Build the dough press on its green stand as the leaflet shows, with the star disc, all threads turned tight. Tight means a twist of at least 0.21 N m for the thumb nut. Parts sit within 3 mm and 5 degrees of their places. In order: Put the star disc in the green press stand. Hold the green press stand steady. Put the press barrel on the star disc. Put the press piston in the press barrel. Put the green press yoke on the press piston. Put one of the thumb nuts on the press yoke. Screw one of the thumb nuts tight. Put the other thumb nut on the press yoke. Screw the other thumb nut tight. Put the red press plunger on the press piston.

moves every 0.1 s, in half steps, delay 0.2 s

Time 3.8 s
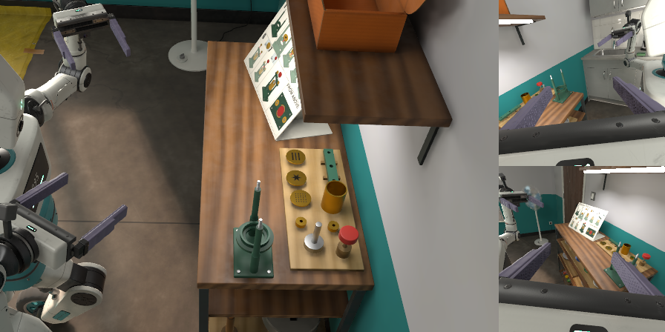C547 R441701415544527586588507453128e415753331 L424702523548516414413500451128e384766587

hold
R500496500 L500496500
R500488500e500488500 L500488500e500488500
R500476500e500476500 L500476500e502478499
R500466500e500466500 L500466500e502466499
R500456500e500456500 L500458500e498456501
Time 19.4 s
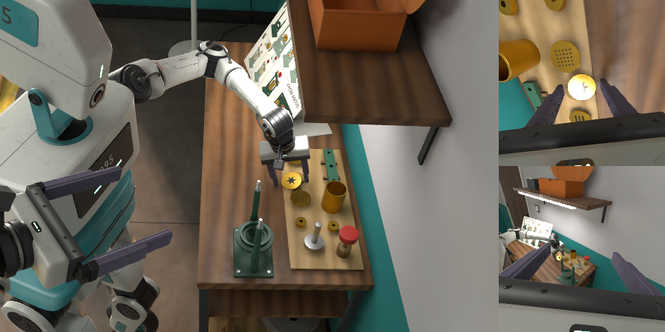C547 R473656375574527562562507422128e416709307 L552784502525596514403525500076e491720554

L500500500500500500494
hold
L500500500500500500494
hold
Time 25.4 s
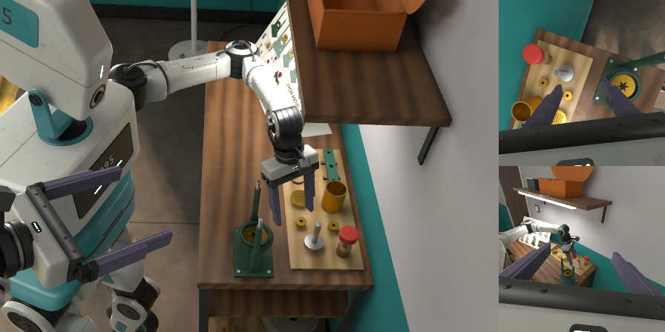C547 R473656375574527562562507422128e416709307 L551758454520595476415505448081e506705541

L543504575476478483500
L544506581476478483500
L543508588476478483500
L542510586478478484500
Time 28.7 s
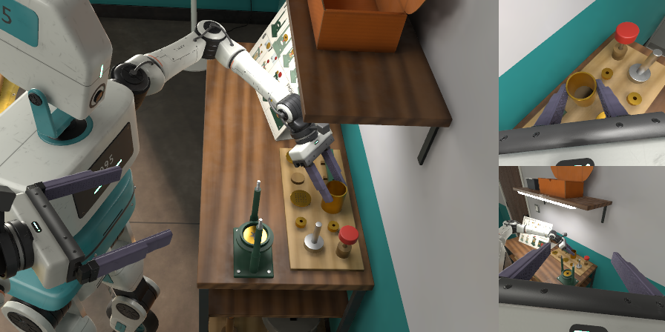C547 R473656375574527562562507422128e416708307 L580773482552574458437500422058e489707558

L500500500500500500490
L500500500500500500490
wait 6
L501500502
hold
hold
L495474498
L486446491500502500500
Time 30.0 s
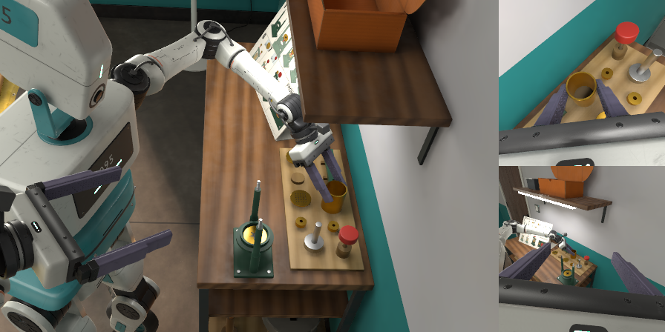C547 R473656375574527562562507422128e416708307 L580773482552574458437500422058e489707558

L467432467499510498500
L442434449500516500500
L430436439500518500500
L430438437497518499500
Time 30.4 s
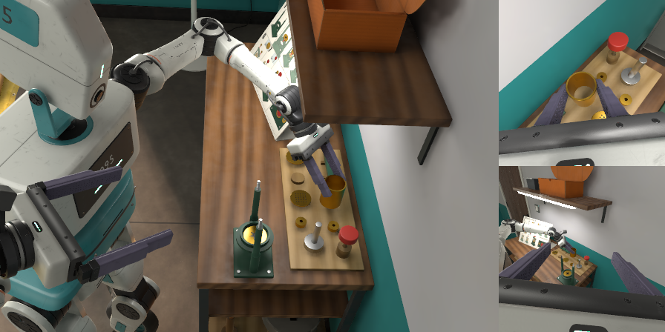C547 R473656375574527562562507422128e416708307 L576764479551575457435500424058e487705559

L429440435497520499500
L426442435500522500500
L425446433500526500500
L423448434498528501500
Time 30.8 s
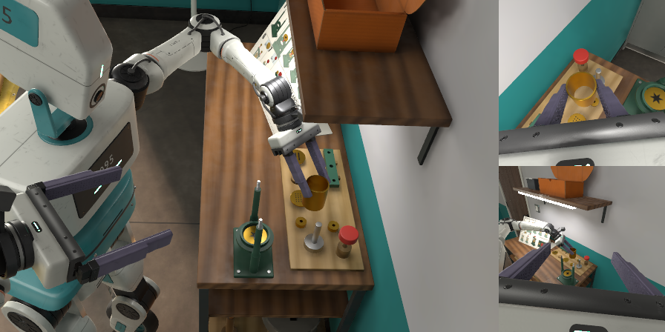C547 R473656375574527562562507422128e416708307 L558749464543575449423501436058e487703560

L421456437498532501500
L421470442500536500500e520492490
L419502452499538498500
L422534466497536499500
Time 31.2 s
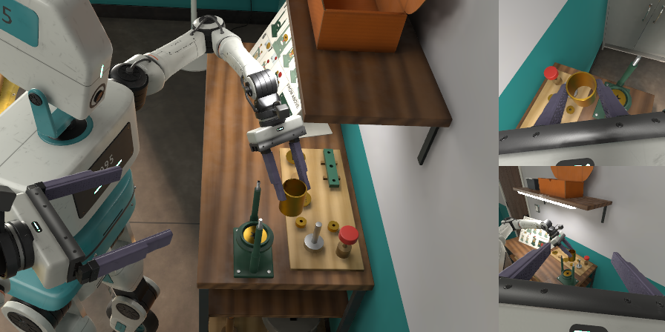C547 R473656375574527562562507422128e416708307 L543740451532575442412500452058e490702557

L437548483498528501500
L460546491500520500500
L479542495
L492534497
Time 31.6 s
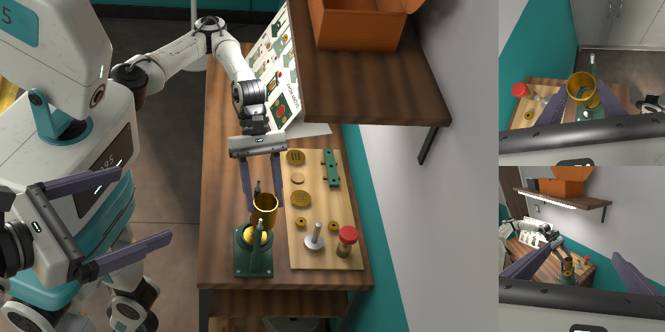C547 R473656375574527562562507422128e416708307 L526746443516574435403501478058e490703558

L498518501
hold
L501498502500502500500
hold
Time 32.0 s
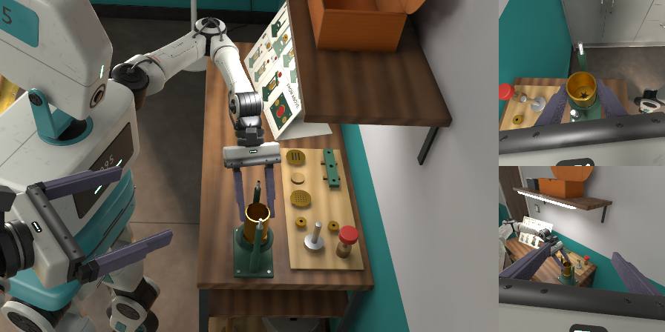C547 R473656375574527562562507422128e416708307 L524752443514574435402501480058e490704558

L500498500500500500500
hold
hold
L499502498
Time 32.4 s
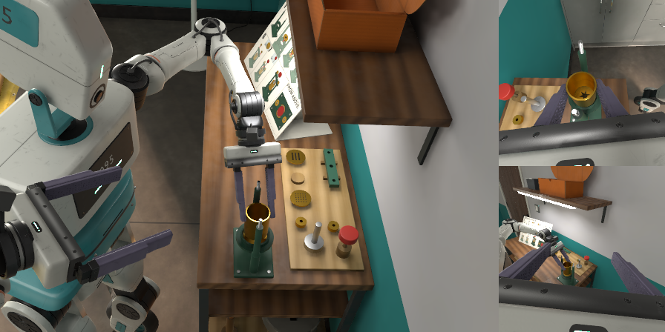C547 R473656375574527562562507422128e416708307 L524752443513575435402500481058e490704558

L500508496
L500510496
L499510498
L500510500
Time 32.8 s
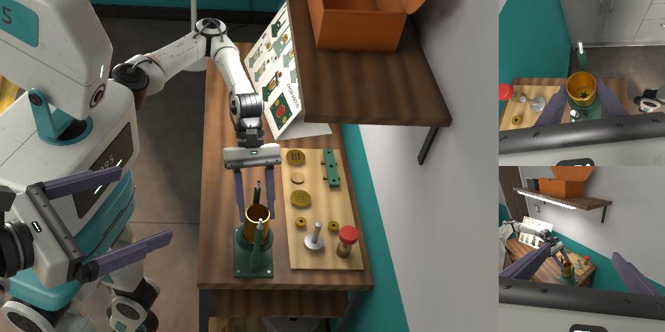C547 R473656375574527562562507422128e416708307 L524753442513575435402501481058e490704557

L500510500
hold
L499502503
hold
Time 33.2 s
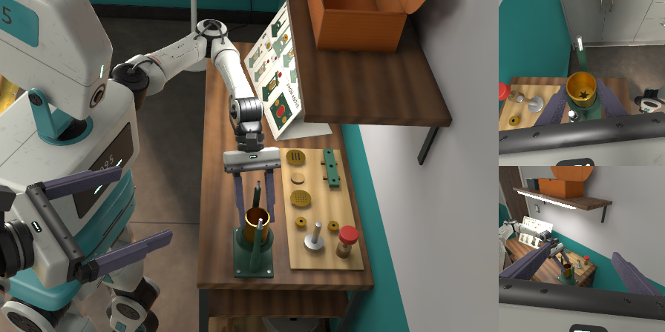C547 R473656375574527562562507422128e416708307 L524756442513574434402501481058e490705557

hold
L498504501500500500510
L498504501500500500506
hold
hold
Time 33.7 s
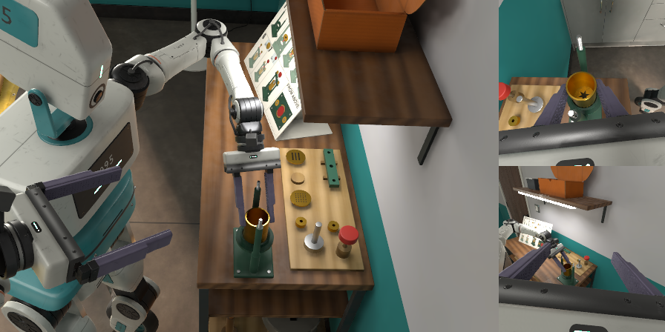C547 R473656375574527562562507422128e416708307 L524756442513574434402500481058e490705557

hold
hold
hold
L502498499
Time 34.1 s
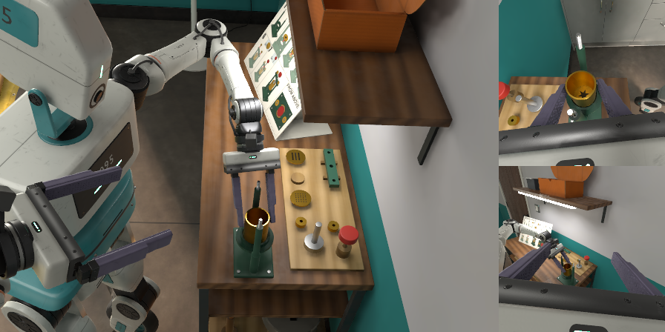C547 R473657375574527562562507422128e416708307 L524756442513574434402500481064e490705557

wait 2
L500500500
L500496500
L500476500
L504454500500498500500
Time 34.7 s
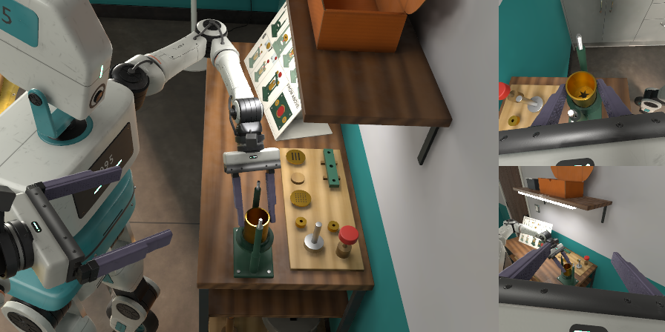C547 R473656375574527562562507422128e416708307 L524756442513574434402500481064e490705557

L520444503503492501500
L539444507503484501500
L562452511501474502500
L579466518501470502500
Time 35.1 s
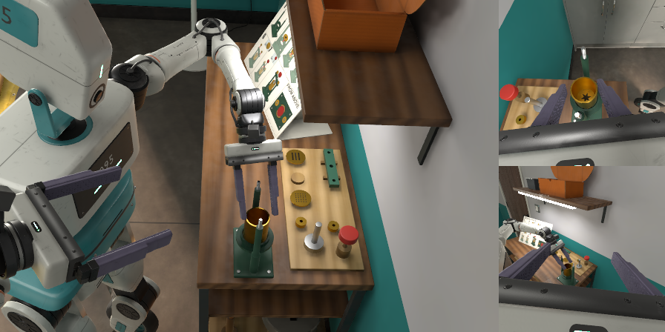C547 R473656375574527562562507422128e416708307 L527746442516575436403500476064e492703556

L586498528503474501500
L584532536502480499481
L576554542500484500500
L570560545500486500500
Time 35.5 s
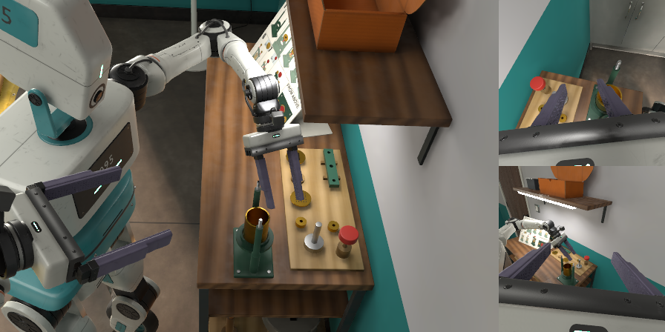C547 R473656375574527562562507422128e416708307 L544742447527576441409500457064e494704554

L555556528502490499500
L537548510502492499500e508504494
L519528502
hold
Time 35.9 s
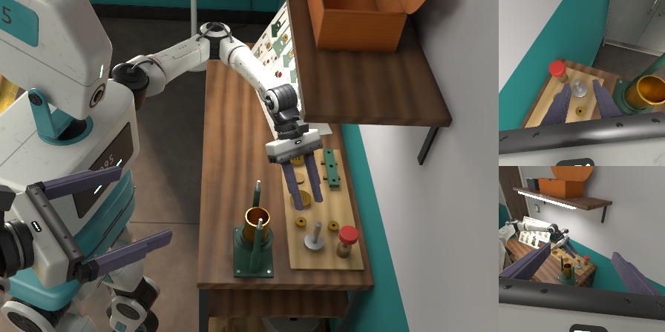C547 R473656375574527562562507422128e416708307 L558755455532576444414499450045e494706554

hold
hold
L507516487
L515532477
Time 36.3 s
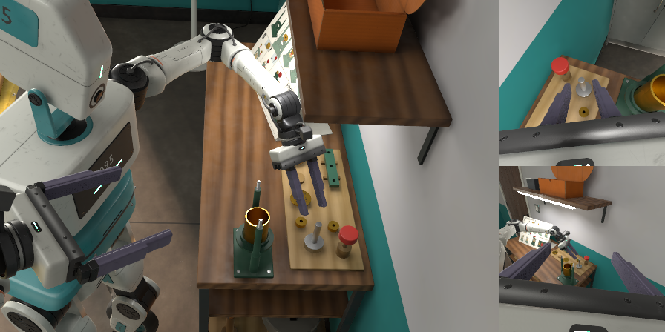C547 R473656375574527562562507422128e416708307 L560757455533576445414500448045e494706554

L516534474
L514528479
L510522484
L507516487
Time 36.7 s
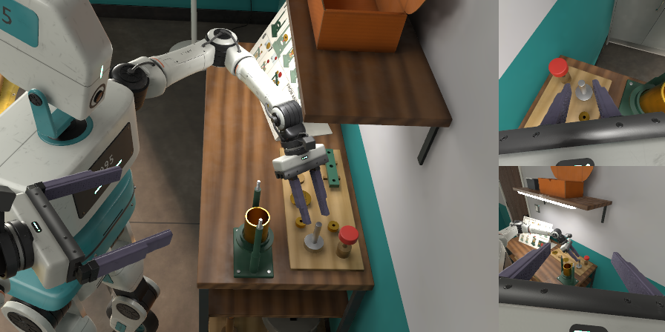C547 R473657375574527562562507422128e416708307 L562763450533576445414500449045e499709549

L504508494
hold
L500500500
L500500500500500500460
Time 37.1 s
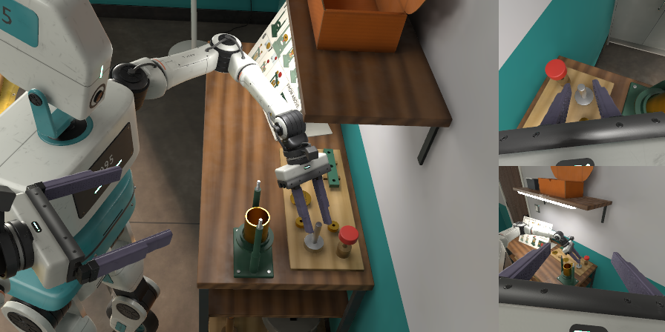C547 R473656375574527562562507422128e416708307 L564766448533576445414500448045e500710548

L500500500500500500460
L500500500500500500460
hold
L500500500500500500463
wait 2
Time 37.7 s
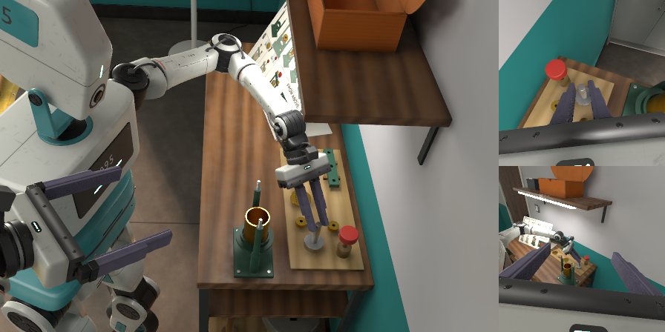C547 R473656375574527562562507422128e416708307 L564766448533576445414500448016e500710548

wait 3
L498476501
L495448498500502500500
L483426493499508498500
L469418491499516498500
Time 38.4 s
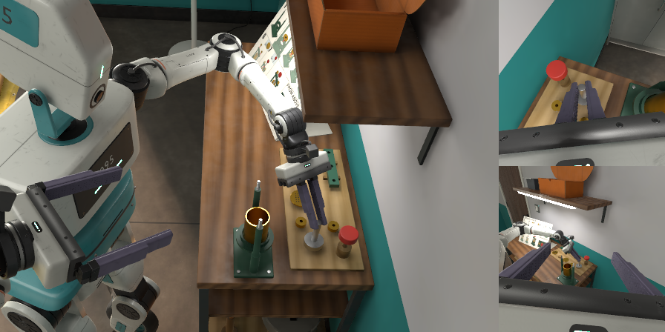C547 R473657375574527562562507422128e416708307 L563763448533577445414500448015e500709548

L459412490500520500500
L454412490500522500500
L451414487500524500500
L444418488498524501500
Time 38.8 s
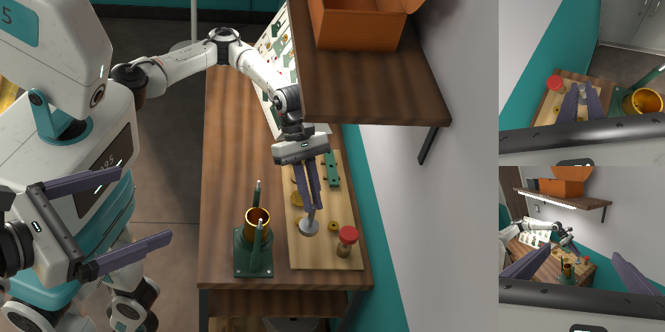C547 R473656375574527562562507422128e416708307 L556744446526577441409500459015e499705549

L433430487498526501500
L422444488499528498500e496482506
L416462489500532500500e496488505
L417482491498532501500e496496505
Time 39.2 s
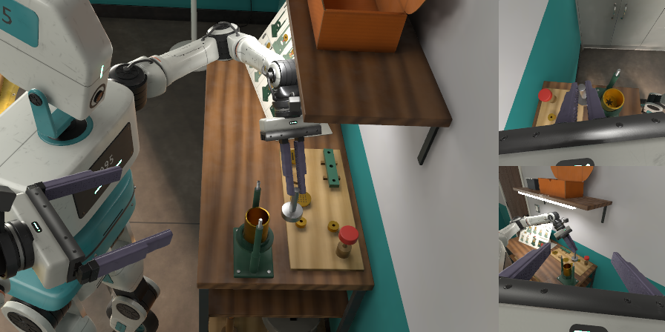C547 R473656375574527562562507422128e416708307 L542728444514577437402500478015e500701549

L434498494498522501500e491500509
L453508497500510500500e488500508
L474518498500504500500e493502508
L493524499e494504505
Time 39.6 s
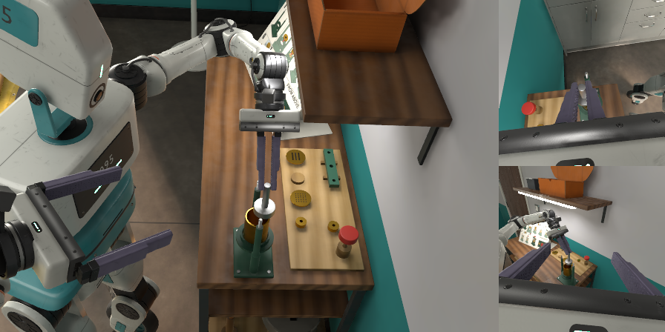C547 R473656375574527562562507422128e416708307 L525725442502576436400500497015e498700551

L500518500
hold
hold
hold
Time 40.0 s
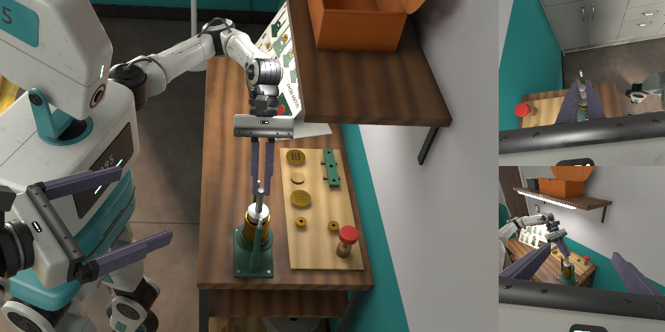C547 R473657375574527562562507422128e416708307 L524729442501576435400500498015e497700552

L501506502
L501512502
L499518503
L498522501
L500532500
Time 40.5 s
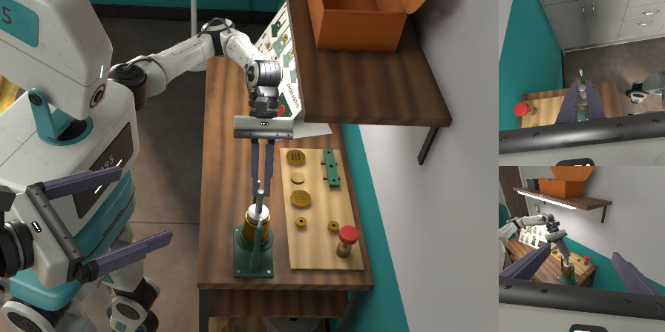C547 R473656375574527562562507422128e416708307 L524730442501576435400500498015e496701552

L500544500
L500550500
L500548500
L500542500
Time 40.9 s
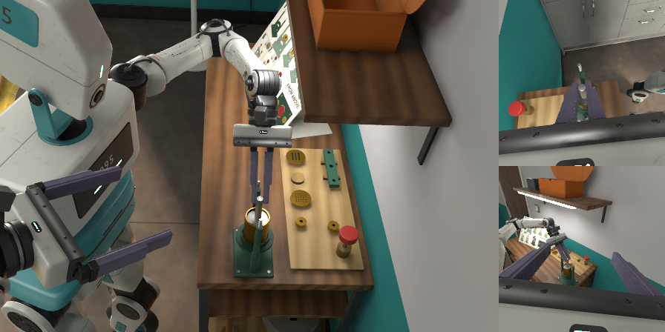C547 R473656375574527562562507422128e416708307 L524739442501576435400500498015e494703554

L500534500
L498524501
L501514502
L501506502
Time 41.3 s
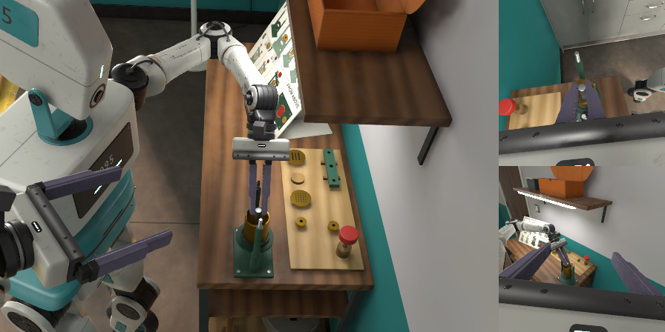C547 R473656375574527562562507422128e416708307 L524748442501576435400500498015e494705554

hold
hold
L498506501501500502510
L498504501501500502508
hold
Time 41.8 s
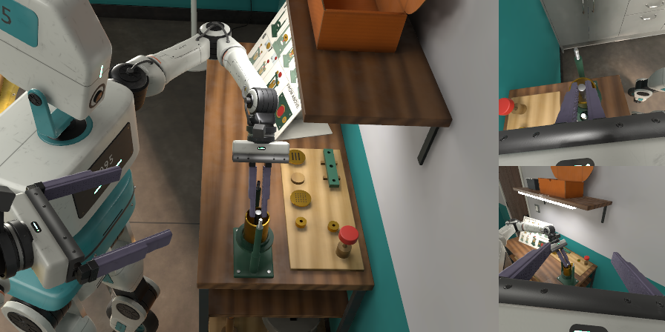C547 R473656375574527562562507422128e416708307 L524749442501576435400500498015e493705555

hold
hold
hold
hold
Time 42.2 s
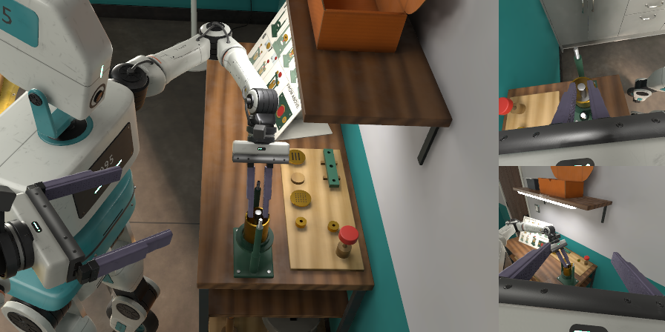C547 R473656375574527562562507422128e416708307 L524749442501576435400499498023e493705555

hold
L502476499
L505452502502500499500
L519446511504500498500
L537448519507500501532
L558456533512500501500
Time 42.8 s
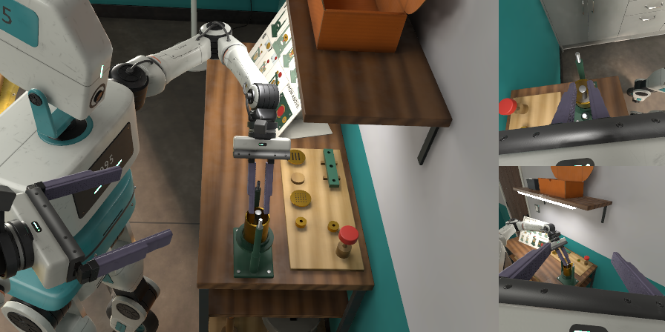C547 R473656375574527562562507422128e416708307 L524744442501577436400499498023e494704554

L569470548513500500500e520484483
L571490565516500501500
L566512576521500501500
L562528581524500499500
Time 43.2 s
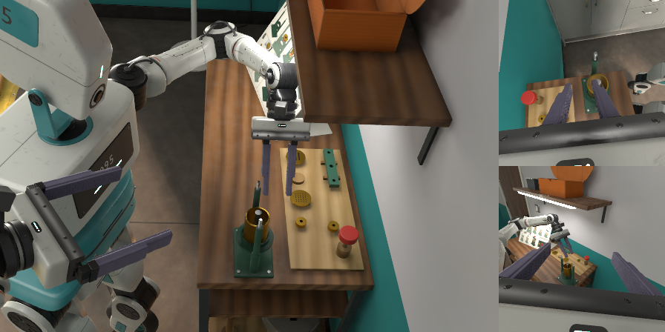C547 R473656375574527562562507422128e416708307 L538734451501582443400499498055e499701550

L558536583526500498500
L555538584525500501500
L552542584525500501500
L550544584524500499500
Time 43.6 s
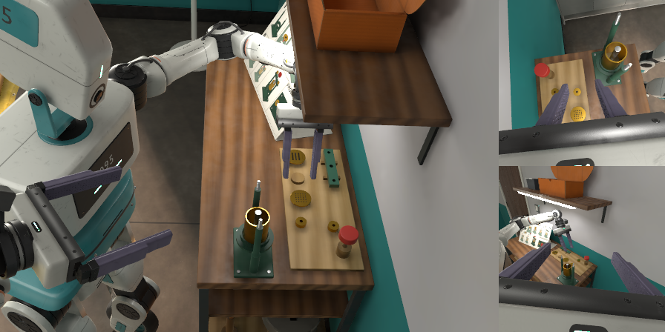C547 R473656375574527562562507422128e416708307 L550739467500590456400500498055e500701549

L549544583524500499500
L549546583527498500500
L549548583527498500500
L549548578521500498500e513498486
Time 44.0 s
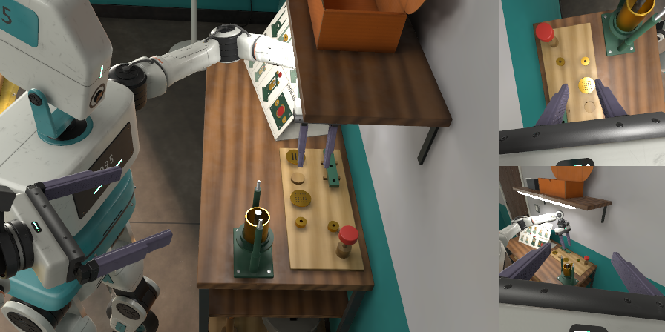C547 R473656375574527562562507422128e416708307 L563750488499597476400499498055e503702546

L548552576517500498500
L548556572517500498500
L542564564518500500500
L531564547515500499500
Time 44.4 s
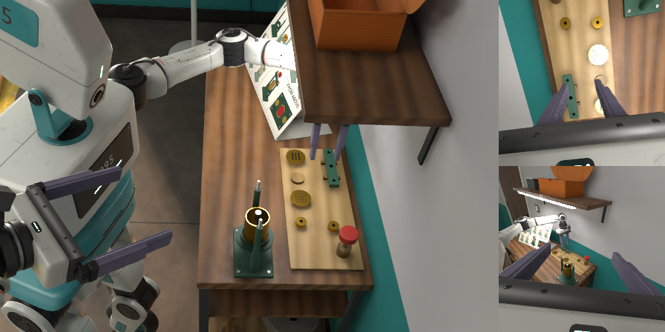C547 R473656375574527562562507422128e416708307 L573761506499600491400499498055e506703542

L519556528510500497500
L509532513
hold
hold
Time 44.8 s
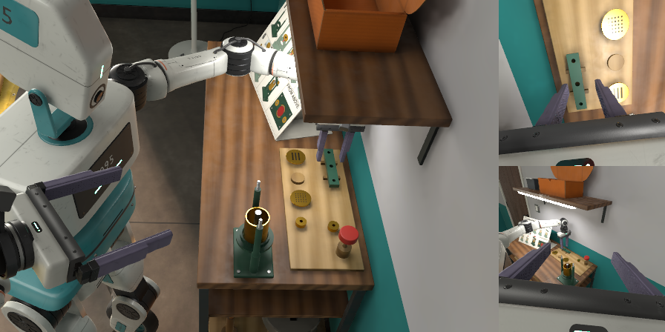C547 R473656375574527562562507422128e416708307 L579773515499600500400499498055e508706539

hold
hold
hold
L502522499
L502544499
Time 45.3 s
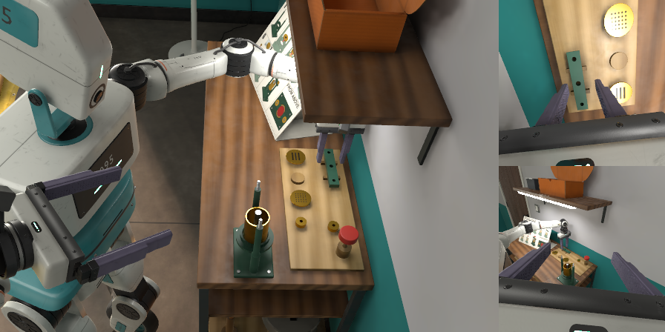C547 R473656375574527562562507422128e416708307 L579775515500600500400500498055e508706539

L500544500
L500530500
L500514500
hold
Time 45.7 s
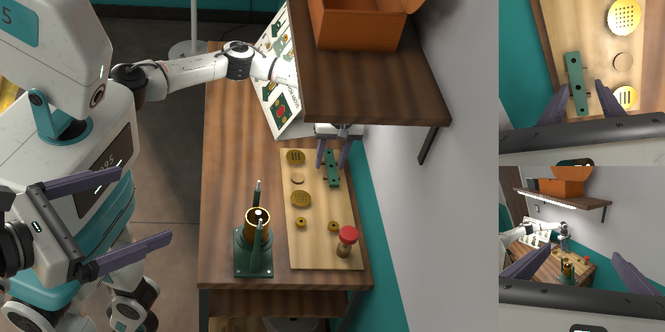C547 R473657375574527562562507422128e416708307 L580782515500600500400500498055e508709538

hold
L500500500500500500460
L500500500500500500460
L500500500500500500460
L500500500500500500460
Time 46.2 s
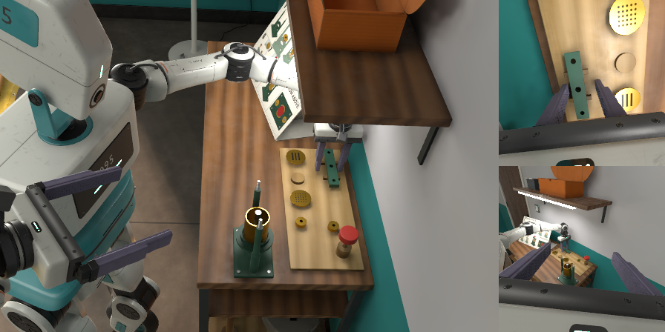C547 R473656375574527562562507422128e416708307 L580783515500600500400500498054e508709538

L498500501500500500473
hold
hold
hold
hold
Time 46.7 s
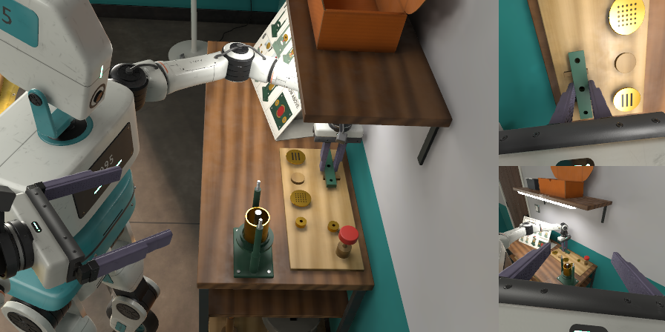C547 R473656375574527562562507422128e416708307 L580783515500600500400500498028e508709538

hold
L499474494
L495450487
L486440460
L476442436
L473444422
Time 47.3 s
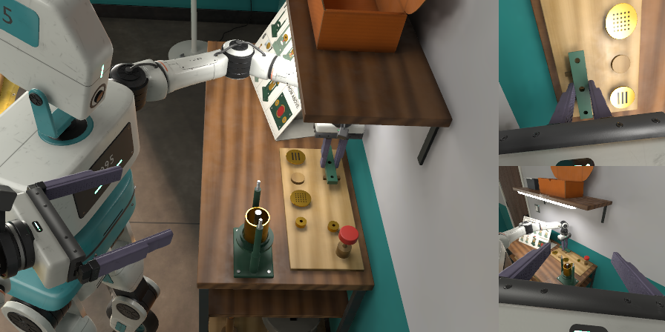C547 R473656375574527562562507422128e416708307 L578775511500600500400500498028e508707539

L471446418
L469448417
L469448417
L467450418
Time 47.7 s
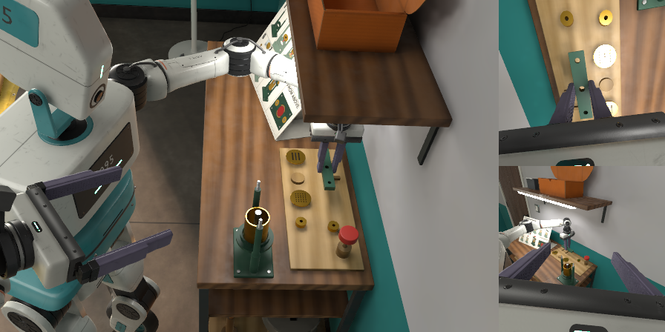C547 R473656375574527562562507422128e416708307 L573765496501600500400501498028e509704537

L463452420
L462452421e518480470
L455454422e517478467
L447460424e514482470
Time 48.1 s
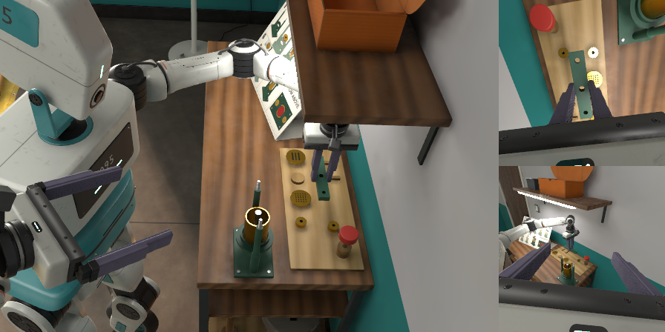C547 R473656375574527562562507422128e416708307 L565754477500600500400500498028e513701531

L442464426
L435468430e510476472
L427470436e508472476
L423468443e506470477
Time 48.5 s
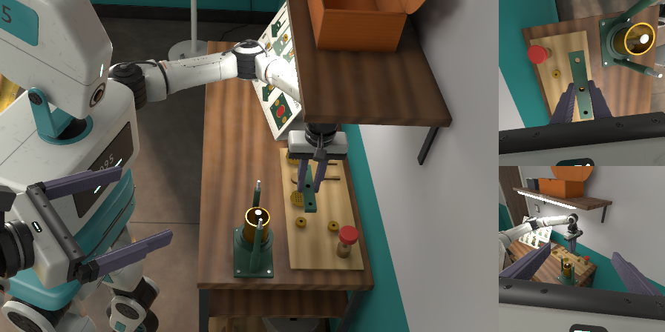C547 R473657375574527562562507422128e415708307 L553745461501600500400501498028e516697524

L422464448e504464478
L421460455e501456479
L425458464e497450481
L442470474e497464486
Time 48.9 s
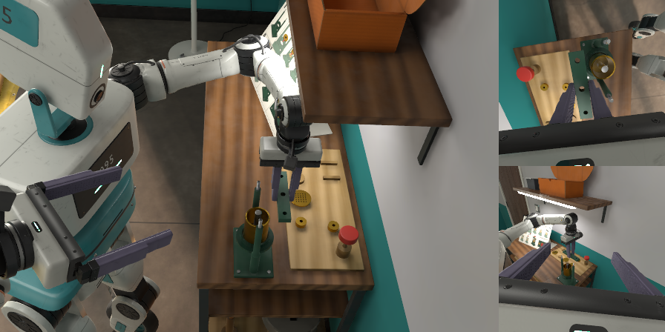C547 R473656375574527562562507422128e416708307 L535738448501600500400501498028e517690519

L460484484e499482489
L481496494501502502500e500494496
L496498497
hold
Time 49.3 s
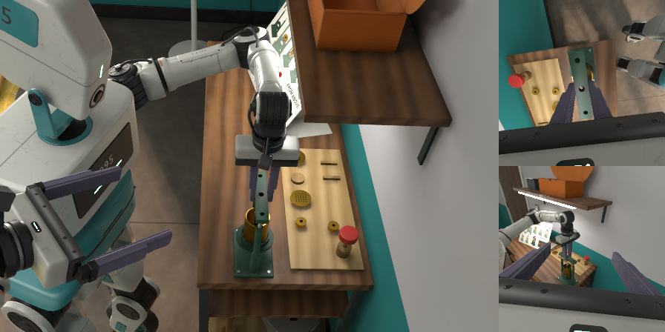C547 R473657375574527562562507422128e416708307 L524733443500600500400500498028e517683516

hold
L501504502
L501512502500498500500
L501518502
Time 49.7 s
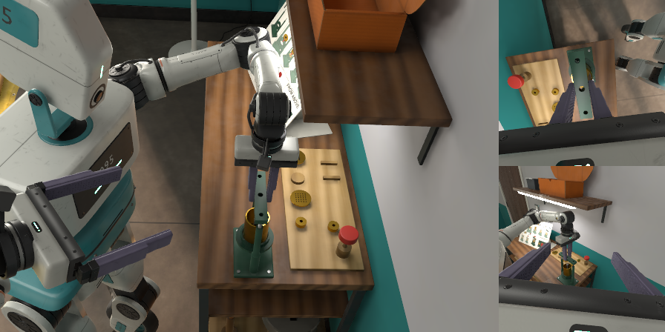C547 R473656375574527562562507422128e416708307 L524733443500600501400500499028e517682515

L500520500
L500522500
L500524500
L500520500
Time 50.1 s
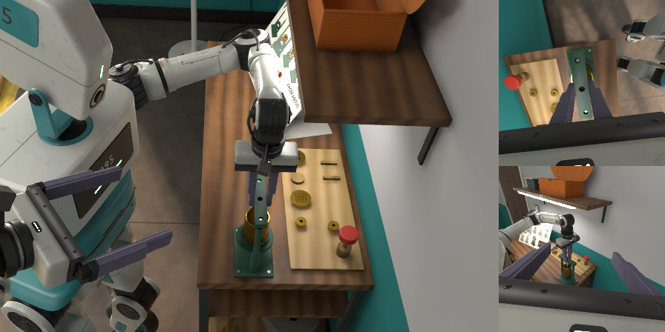C547 R473656375574527562562507422128e416708307 L524738443500600501400500498028e517684516

L500512500
L498506501
hold
hold
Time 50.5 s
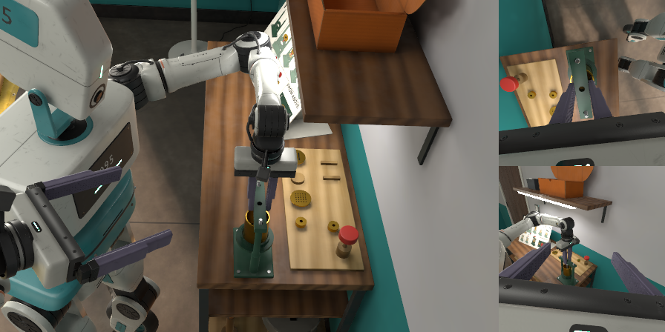C547 R473656375574527562562507422128e416708307 L524741443500600500400500498028e517686517

L498504501500500500514
hold
hold
hold
hold
